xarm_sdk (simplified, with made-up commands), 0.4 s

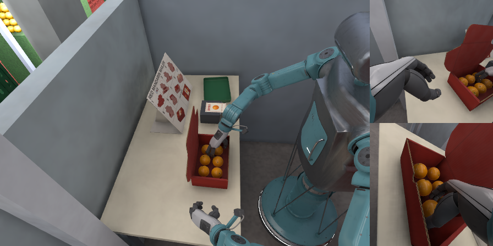R 515 -8 34, -8 -7 -99, 75 66 -10, 64, tips 15 7 125, 21 85 125, 4 87 125. L 543 326 164, -6 -71 -71, -100 9 0, 31, tips 15 -24 124, 21 -70 125, 5 -70 125. Base. Camera 497 624 952, 17 -65 -74, -98 -15 -10
right.set_servo_cartesian([515.2, -8.4, 33.8, -174.1, 0.1, 131.5])
right.set_gripper_position(565)
right.move_thumb(14.5, 6.8, 124.5)
right.move_index(21.5, 84.7, 125.5)
right.move_middle(3.7, 86.6, 125.3)
left.set_servo_cartesian([542.7, 325.6, 164.3, 179.9, -45.2, -95.0])
left.set_gripper_position(276)
left.move_thumb(14.9, -23.8, 123.9)
left.move_index(20.5, -69.8, 124.9)
left.move_middle(4.7, -70.1, 125.2)
base.move(0.0, 0.0, 0.0)

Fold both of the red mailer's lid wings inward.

right.set_servo_cartesian([515.2, -8.4, 35.8, -174.1, 0.1, 131.5])
right.set_gripper_position(571)
right.move_thumb(14.6, 7.0, 124.5)
right.move_index(21.4, 86.3, 125.4)
right.move_middle(3.7, 86.2, 125.1)
left.set_gripper_position(273)
left.move_thumb(15.1, -23.6, 123.8)
base.move(0.0, 0.2, 0.0)
